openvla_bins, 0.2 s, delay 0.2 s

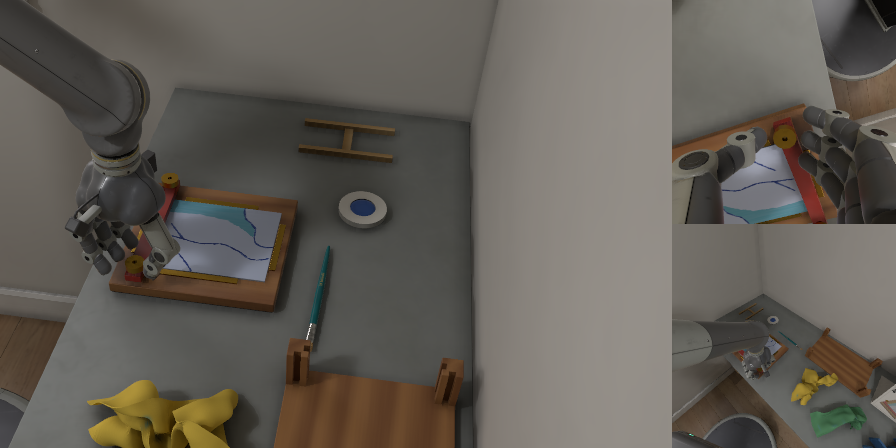R -291 48 1138, -6 72 69, -88 -37 31, 38, tips 0 -32 176, 30 29 178, 0 30 178, -30 30 178. Base. Camera 905, 6 -72 -69

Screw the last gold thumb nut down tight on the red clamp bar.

128 128 128 128 128 128 33 128 138 128 128 118 128 128 118 128 128 120 128 128 128 128
